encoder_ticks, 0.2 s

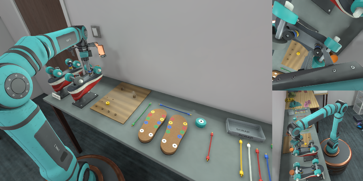R joints -19 -6 100 0 86 72, 567 172 1019, 0 0 -100, 80 59 0, 33. Camera -88 -463 1413, 74 33 -59, 37 -93 -5
1835,1977,3186,2050,3024,2870,33

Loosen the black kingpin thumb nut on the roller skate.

1833,1979,3185,2045,3029,3265,33
